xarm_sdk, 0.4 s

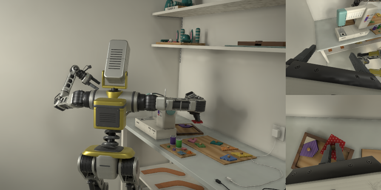R 502 -526 97, 37 -31 -88, -64 -76 0, 14. L 489 238 317, 28 -77 -57, -96 -18 -23, 110. Base. Camera -1688 -405 646, 98 13 -17, 14 -99 3
right.set_servo_cartesian([501.9, -526.5, 97.4, 179.8, -28.8, -40.0])
right.set_gripper_position(112)
left.set_servo_cartesian([489.0, 237.7, 317.0, -158.0, -52.1, -97.1])
left.set_gripper_position(850)
base.move(0.0, 0.0, 0.0)

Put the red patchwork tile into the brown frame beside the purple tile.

right.set_servo_cartesian([535.8, -489.5, 89.9, 179.8, -28.7, -15.5])
right.set_gripper_position(0)
left.set_servo_cartesian([488.9, 237.7, 317.1, -158.0, -52.1, -97.1])
base.move(-0.1, 0.0, 0.0)
